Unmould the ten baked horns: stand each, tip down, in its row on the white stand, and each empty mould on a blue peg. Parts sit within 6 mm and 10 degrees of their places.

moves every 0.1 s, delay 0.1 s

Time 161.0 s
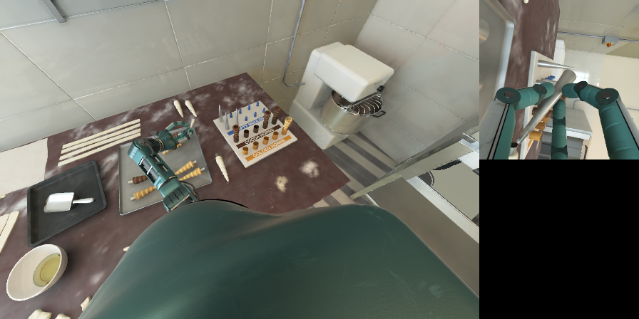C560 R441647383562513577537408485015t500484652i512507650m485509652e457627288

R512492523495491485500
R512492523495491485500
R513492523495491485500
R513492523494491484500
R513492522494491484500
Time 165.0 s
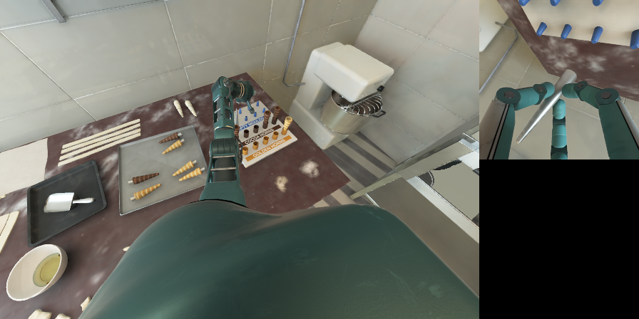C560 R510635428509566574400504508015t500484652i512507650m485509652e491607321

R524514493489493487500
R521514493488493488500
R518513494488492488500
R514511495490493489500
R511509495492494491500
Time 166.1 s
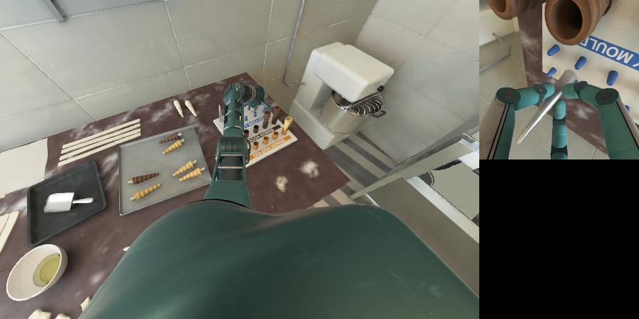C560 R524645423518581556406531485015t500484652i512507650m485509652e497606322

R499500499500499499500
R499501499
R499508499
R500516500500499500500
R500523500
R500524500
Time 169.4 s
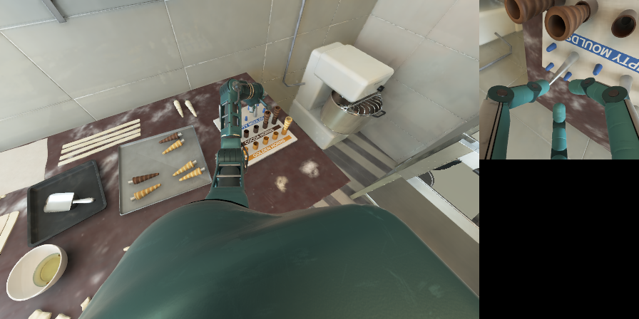C560 R521633415518581556407532483031t500476652i520512652m479512652e496613317

R501481501
hold
hold
hold
B499500500
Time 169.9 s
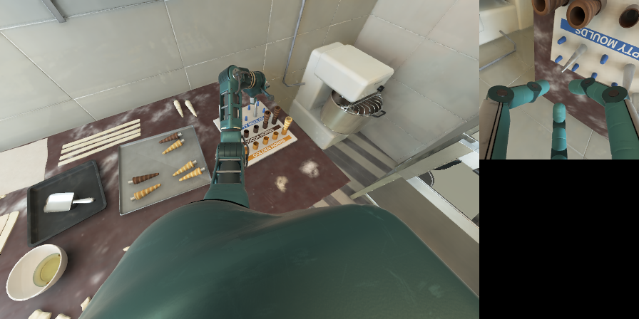C560 R522624415518581556407532483031t500476652i520512652m479512652e496610319

B492500500
B479500500
B464500500
B452500500
B443500500
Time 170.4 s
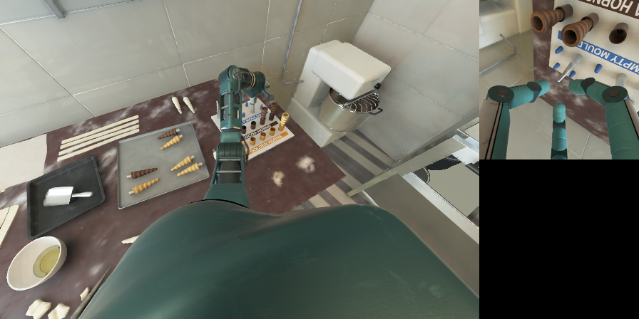C560 R522625414518581555407532483031t500476652i520512652m479512652e495609320

B441500500
R499500500 B442500500
B448500500
B458500500
B471500500
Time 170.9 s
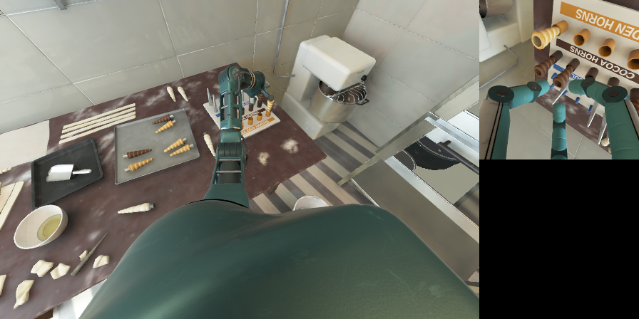C560 R521624415518581556407532483031t500476652i520512652m479512652e494610322

B487500500
B498500496
B502500486
B501500472
R503499499 B500500459
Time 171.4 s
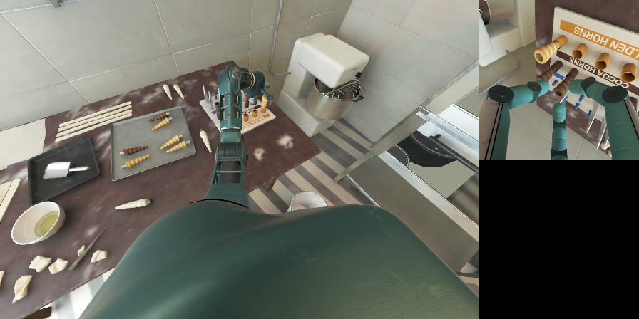C560 R522625415518581556407532483031t500476652i520512652m479512652e496610318

B499500448
R503499499 B499500440
B500500433
B500500427
B500500424
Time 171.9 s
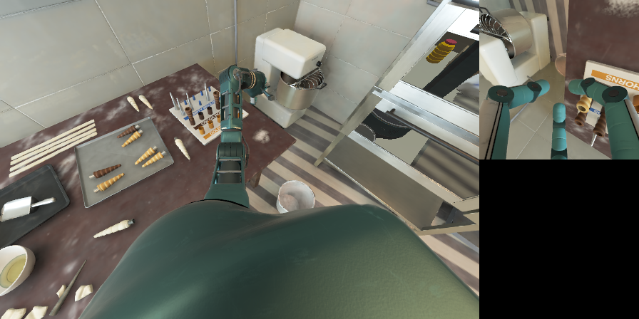C560 R522624415518581556407532483031t500476652i520512652m479512652e494610319

R502500499 B500500422
B500500422
B500500426
B500500430
B500500437
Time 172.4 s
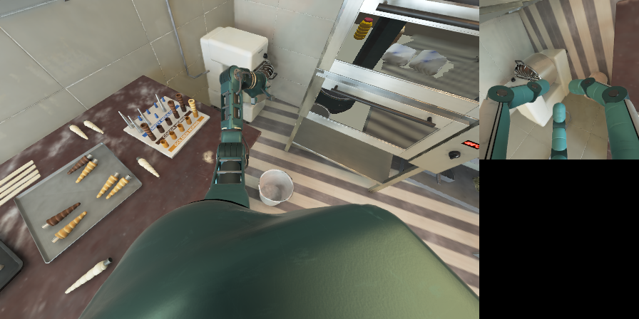C560 R522624415518581556407532483031t500476652i520512652m479512652e494610319

R499499500 B500500446
B500500456
R498500500 B500500467
B500500480
R498500500
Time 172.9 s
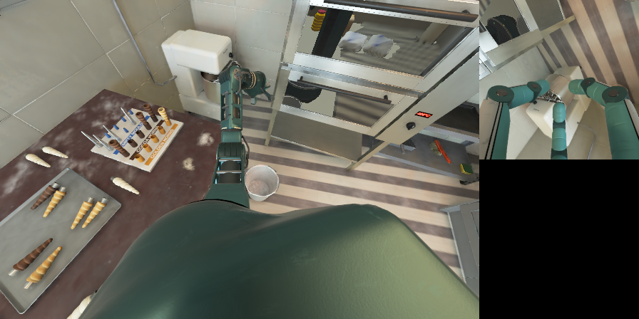C560 R522624415517581556407532483031t500476652i520512652m479512652e496610319

R498499500 B508500506
B520500519
B534501533
R495504504 B546502544
B555503552
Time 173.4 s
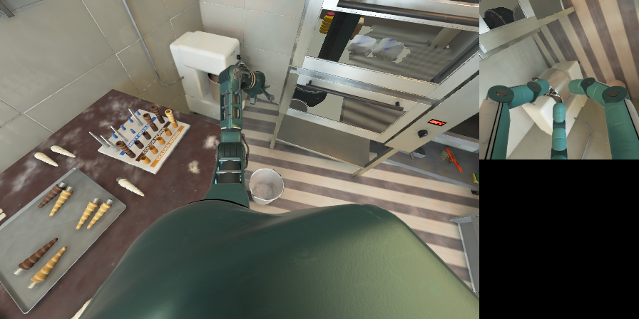C560 R521624415517581556407532483031t500476652i520512652m479512652e498610318

B560503555
B562503557
R499499499 B559503554
B553503550
R500499499 B544502541
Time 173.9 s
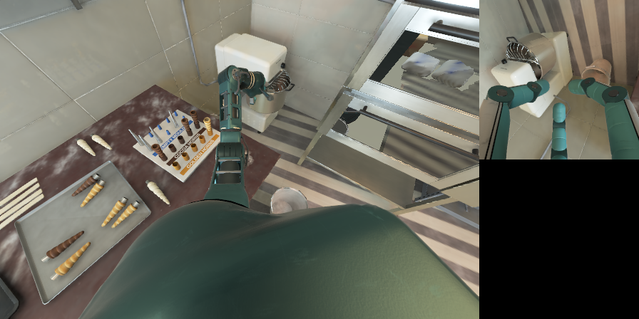C560 R521625415518581556407532483031t500476652i520512652m479512652e499610316

B533501529
B518501515
R504498497
hold
R503498497
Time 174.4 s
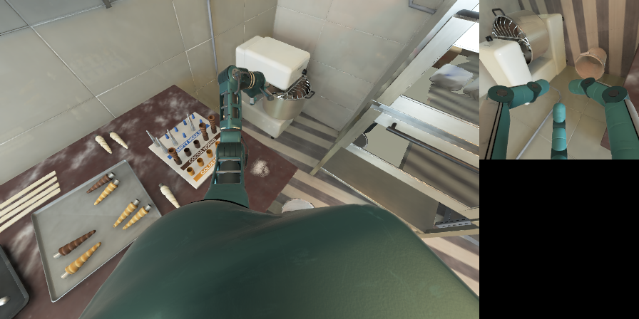C560 R522624415518581556407532483031t500476652i520512652m479512652e496609319

hold
hold
hold
hold
hold
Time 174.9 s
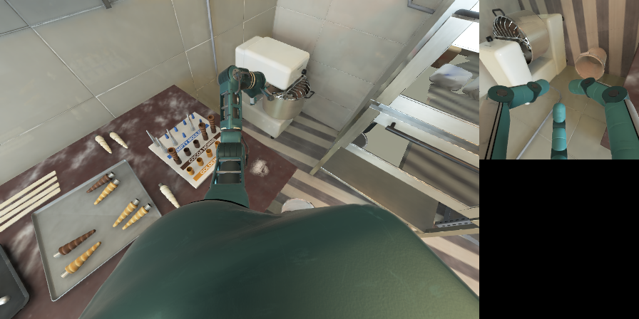C560 R522624415518581556407532483031t500476652i520512652m479512652e496610319

R489501502502501505500t500494500i505503500m495503500
R477504505504502511500t500490500i509505500m492505500
R468505506506503515500
R465504506506503516500
R464504505506503517500
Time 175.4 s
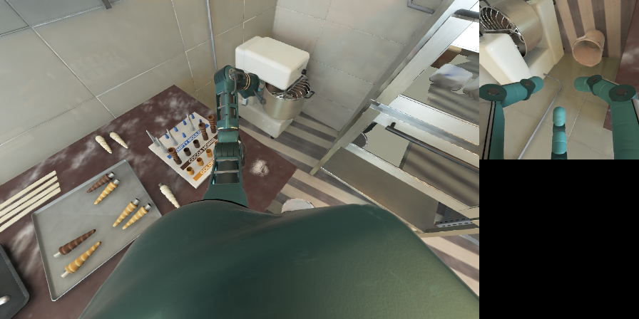C560 R511626417506579561402517488049t500467652i528516652m472516652e494610319

R463504505506503517500
R463504505506504517500
R463504504506504518500
R463503504505503518500
R463502504505503518500
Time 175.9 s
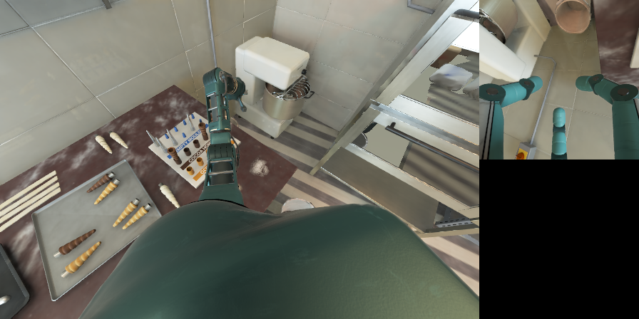C560 R491628420487571570401486495051t500466652i529517652m471517652e489610318

R463501503505504517500
R463501502504504517500
R461500501503504518500
R462499501503504518500
R462499500503504518500
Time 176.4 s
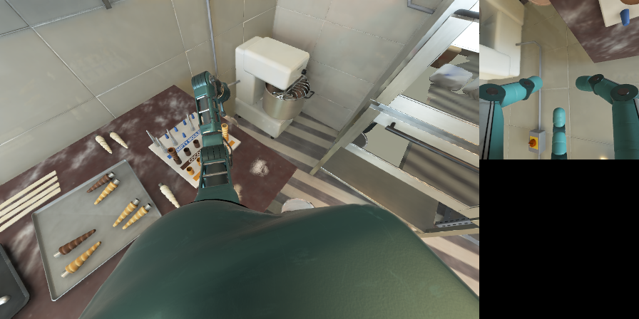C560 R468628421470556577412452501051t500466652i529517652m471517652e482611317

R462498499502505518500
R462498498502505518500
R462497497501505518500
R463497496500505518500
R463496496500505517500
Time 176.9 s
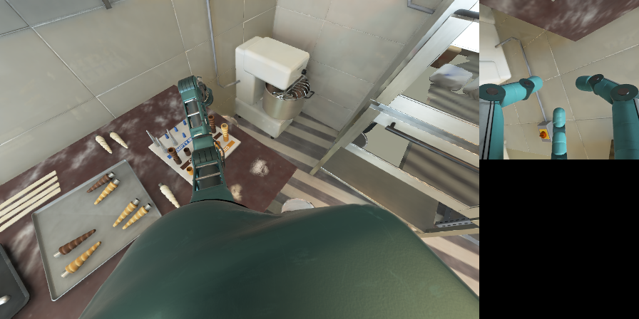C560 R449626421462544581431428506051t500466652i529517652m471517652e477611315

R463497495499505517500
R463497493498505518500
R464497491497506518500
R465498490497506517500
R466499488496506516500
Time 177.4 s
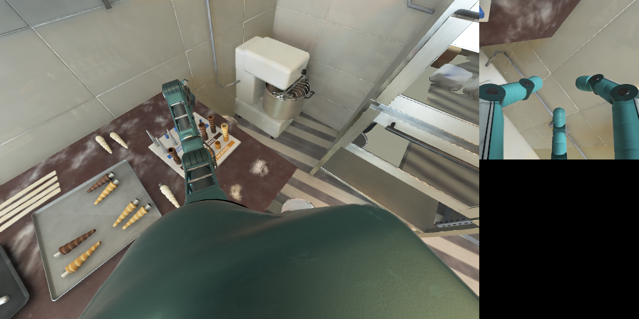C560 R430624417458533585458410515051t500466652i529517652m471517652e471611313

R467500487494506517500
R468500485493506517500
R470501485494505515500
R481501490496503509500
hold
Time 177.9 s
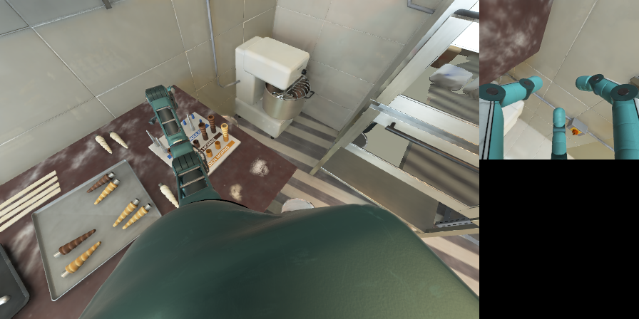C560 R413624410459530586488405527051t500466652i529517652m471517652e464611310

hold
hold
hold
R487501492496503506500
R474501484492506512500
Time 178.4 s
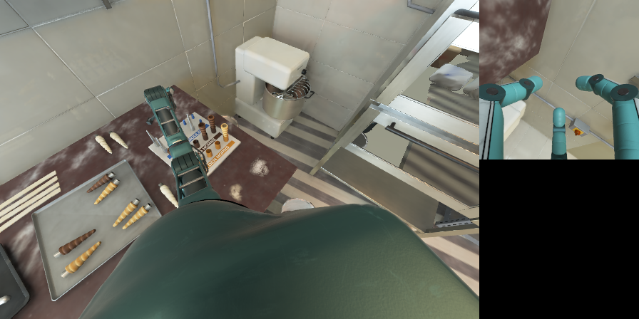C560 R412625410459530586489405528051t500466652i529517652m471517652e464611310

R468502479490507514500
R469504478489506513500
R471506475488506513500
R472507473488506512500
R473509470487506511500
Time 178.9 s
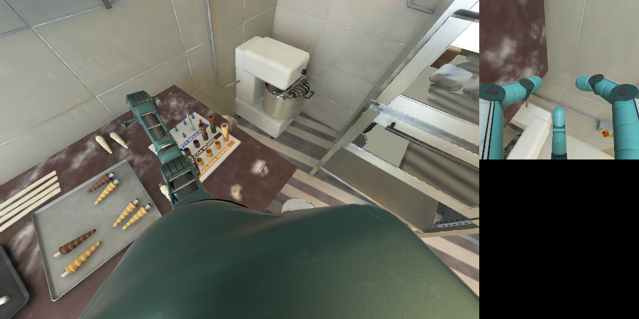C560 R396627397461538584517413547051t500466652i529517652m471517652e457611306

R474511468486506511500
R475513466486506510500
R477514464485506509500
R478514463484506508500
R479515462484506508500
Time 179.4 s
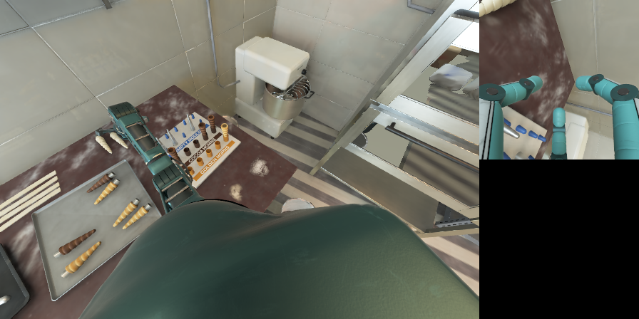C560 R383634379463552577538433564051t500466652i529517652m471517652e452614300

R481515461484506507500
R482514461484506506500
R483513461484506506500
R484513460483506506500
R485512461483505505500
